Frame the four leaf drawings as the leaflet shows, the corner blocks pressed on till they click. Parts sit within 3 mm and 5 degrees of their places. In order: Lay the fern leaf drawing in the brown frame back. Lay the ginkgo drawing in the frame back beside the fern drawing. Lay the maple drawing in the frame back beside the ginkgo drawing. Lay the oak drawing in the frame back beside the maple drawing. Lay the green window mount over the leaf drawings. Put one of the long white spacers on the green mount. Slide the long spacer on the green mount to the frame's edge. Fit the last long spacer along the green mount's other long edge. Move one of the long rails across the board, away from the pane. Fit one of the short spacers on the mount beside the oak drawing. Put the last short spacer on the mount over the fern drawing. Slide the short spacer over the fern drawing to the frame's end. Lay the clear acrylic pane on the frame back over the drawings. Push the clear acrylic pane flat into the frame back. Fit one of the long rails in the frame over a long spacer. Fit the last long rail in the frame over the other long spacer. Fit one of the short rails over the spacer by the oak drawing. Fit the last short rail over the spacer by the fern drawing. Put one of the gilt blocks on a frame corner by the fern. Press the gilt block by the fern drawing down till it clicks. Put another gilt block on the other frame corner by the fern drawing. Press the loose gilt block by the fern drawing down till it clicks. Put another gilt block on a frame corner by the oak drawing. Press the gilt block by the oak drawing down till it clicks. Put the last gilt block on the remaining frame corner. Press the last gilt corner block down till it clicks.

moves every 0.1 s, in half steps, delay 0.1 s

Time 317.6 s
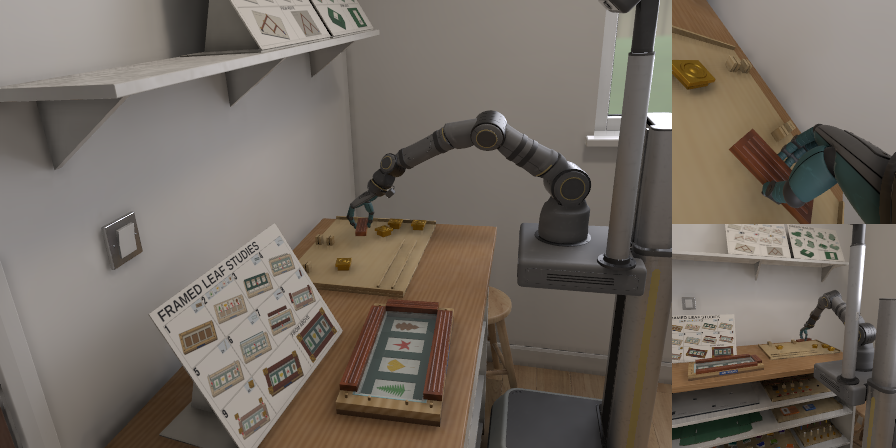C521 R507655652500600501400499508028t513518604i517559605m503559605e596579618

R519482362498460499500
R521482362498460499500
R521484362498460499500
R524484362500458500500t501527491m501491497e524474465
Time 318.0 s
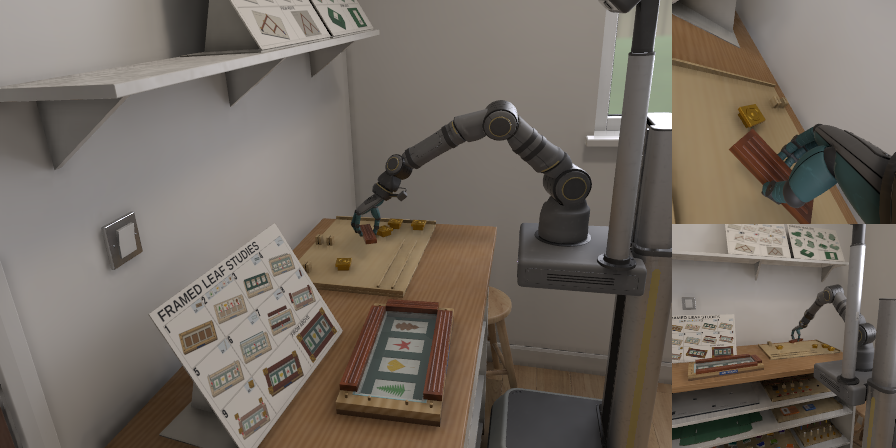C521 R510652629499600500401499485028t513518604i517559605m503559605e602571613

R524486362500458500500
R525488364498458499500
R525490364498458499500
R526492365498458499500
